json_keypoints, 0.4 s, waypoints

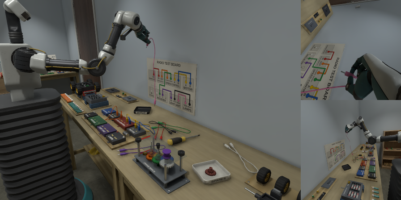R 681 -297 483, 73 -14 -67, 27 96 10, 1, tips 17 35 106, 19 56 107, 6 46 63, -10 43 56, -22 42 50. Base. Camera -50 -1358 533, 54 79 -31, 82 -57 -3
{"arm": {"points": [592.6, -280.0, 562.8, 677.8, -306.6, 481.9, 683.4, -286.7, 483.9], "thumb": [17.3, 35.2, 105.8], "index": [18.7, 56.2, 107.5], "middle": [6.3, 45.6, 62.6], "ring": [-10.1, 42.8, 55.9], "little": [-22.1, 42.1, 50.3]}, "base": [0.0, 0.0, 0.000]}

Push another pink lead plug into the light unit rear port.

{"arm": {"points": [624.8, -256.2, 536.6, 729.1, -274.2, 479.1, 733.5, -255.3, 484.8], "thumb": [19.2, 51.2, 96.8], "index": [21.8, 41.2, 97.5], "middle": [6.3, 45.6, 62.8], "ring": [-10.3, 42.8, 56.1], "little": [-21.5, 41.7, 50.5]}, "base": [0.0, 0.3, 0.000]}
